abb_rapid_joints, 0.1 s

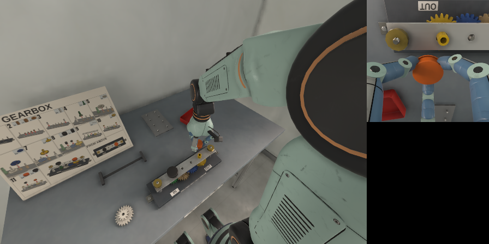R joints 20 -8 125 5 52 -82, 296 -103 99, 0 1 -100, 51 86 1, 30, tips 0 -23 146, 19 12 146, -21 12 146. Torso joints 165. Base. Camera 46 161 569, 58 -43 -69, -60 -80 0
MoveAbsJ [19.9,-8.0,125.5,5.5,52.3,-82.2], vmax, fine, tool0;
g_MoveTo 30.3;
Set_thumb [0.0,-22.7,146.0];
Set_index [19.3,11.9,145.8];
Set_middle [-20.7,12.5,146.2];
Set_torso [164.6];
Set_base [0.0,0.0,0.0];

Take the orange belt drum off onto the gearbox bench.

MoveAbsJ [21.2,-0.4,119.9,5.9,50.2,-83.8], vmax, fine, tool0;
g_MoveTo 15.7;
Set_thumb [0.0,-3.2,137.0];
Set_index [-2.5,-1.2,132.9];
Set_middle [3.3,-2.4,132.0];
